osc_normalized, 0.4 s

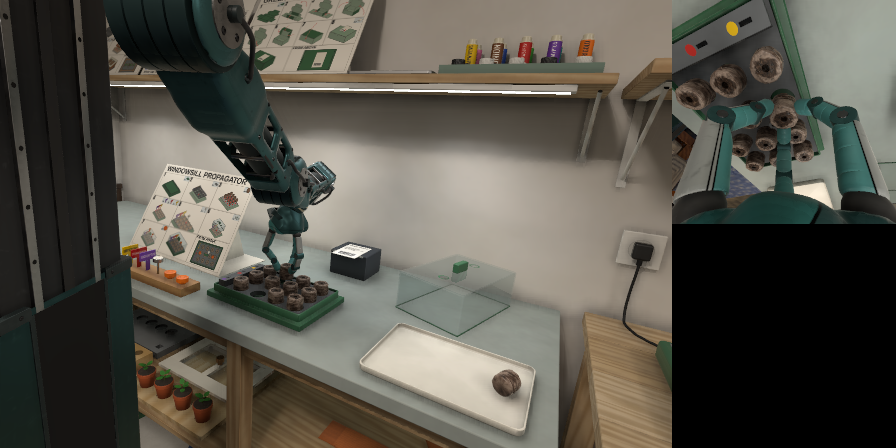R 80 522 73, 0 -1 -100, 97 26 0, 29, tips 0 -22 152, 19 11 152, -20 12 152. Base. Camera 289 -395 421, -9 97 -24, 99 12 7

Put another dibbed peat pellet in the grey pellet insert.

[-0.012, -0.001, -0.090, 0.012, -0.005, 0.016, 0.81, 0.000, 0.000, 0.000, 0.000, 0.000, 0.000, 0.000, 0.000, 0.000, 0.000, 0.000, 0.000]
